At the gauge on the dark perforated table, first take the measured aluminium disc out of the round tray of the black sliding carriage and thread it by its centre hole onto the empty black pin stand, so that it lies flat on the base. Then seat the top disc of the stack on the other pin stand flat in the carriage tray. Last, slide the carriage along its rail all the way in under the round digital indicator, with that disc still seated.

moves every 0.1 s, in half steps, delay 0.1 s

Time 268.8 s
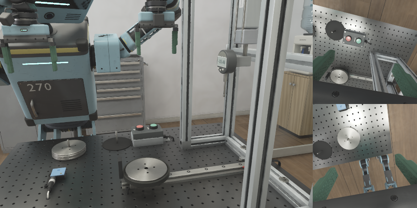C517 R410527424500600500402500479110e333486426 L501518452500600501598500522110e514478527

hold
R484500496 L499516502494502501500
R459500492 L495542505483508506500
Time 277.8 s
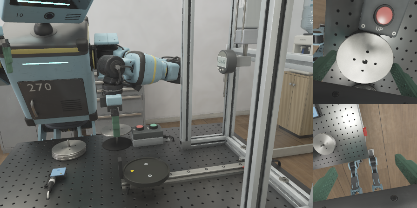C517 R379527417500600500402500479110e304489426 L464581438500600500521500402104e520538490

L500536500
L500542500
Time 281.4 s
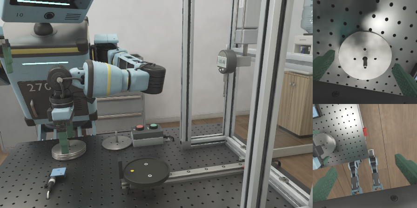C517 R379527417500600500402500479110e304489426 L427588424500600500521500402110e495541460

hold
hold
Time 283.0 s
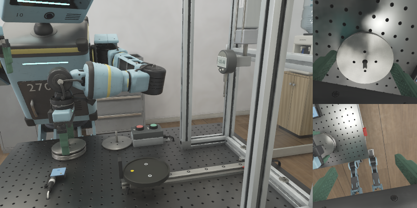C517 R379527417500600500402500479110e304489426 L427585424500600500521500402104e495540460

L500446500
L507436496
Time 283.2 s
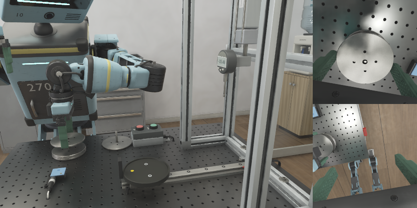C517 R379527417500600500402500479110e304489426 L427579424500600500521500402104e495537459

L520432489e511444501
L551450473e527442516
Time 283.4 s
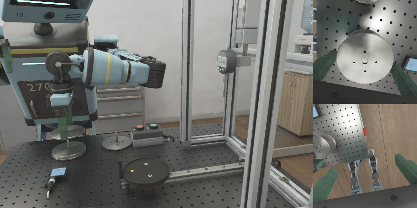C517 R379527417500600500402500479110e304489426 L429573423500600500521500402104e495535459

L581478460e536470528
L595494452e537492532
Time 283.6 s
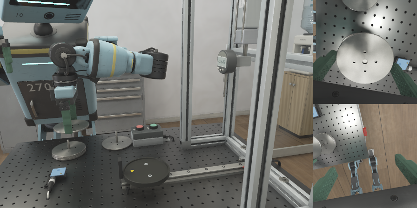C517 R379527417500600500402500479110e304489426 L435569419500600500521500402104e498528461

L597498451
L597496451
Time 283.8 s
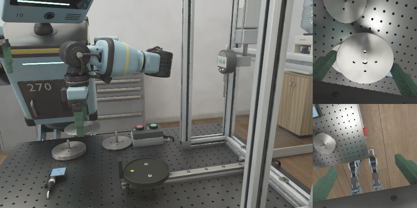C517 R379527417500600500402500479110e304489426 L449569412499600501521501402104e503527466

L595496452
L595498452498498499500
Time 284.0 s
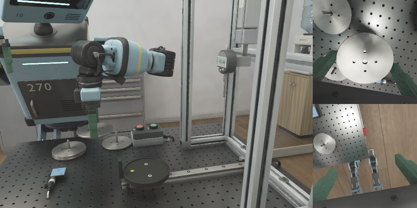C517 R379527417500600500402500479110e304489426 L459568407499600501521501402104e505527467

L597498451
L595498450
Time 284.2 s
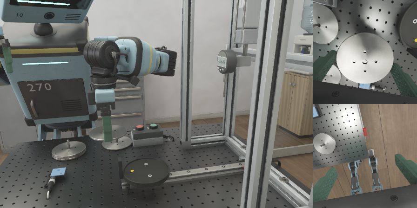C517 R379527417500600500402500479110e304489426 L470568402500600500521500402104e506527468

L592496446e492486492
L577496438e475484475
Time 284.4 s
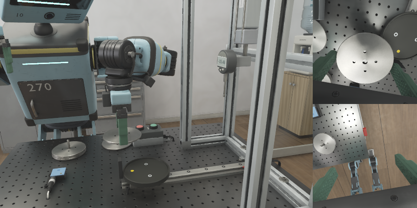C517 R379527417500600500402500479110e304489426 L478568397499600500522500402104e506527468

L565498428e457484461
L547516431
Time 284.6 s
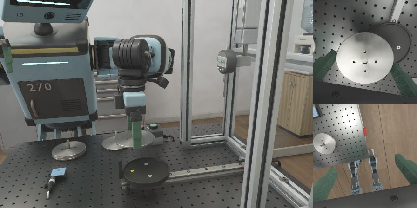C517 R379527417500600500402500479110e304489426 L488568388499600500521501402104e501524463

L532530439
L517542461
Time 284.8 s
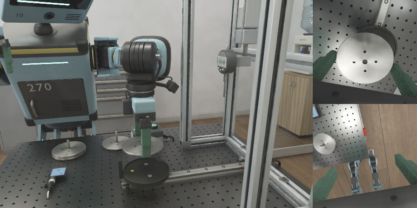C517 R379527417500600500402500479110e304489426 L491570383499600500522500402104e498524461

L504544484
L500530498
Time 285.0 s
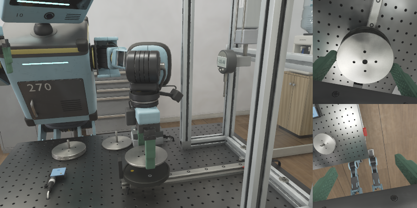C517 R379527417500600500402500479110e304489426 L493574379500600500522500402104e493525457

L498512500
hold
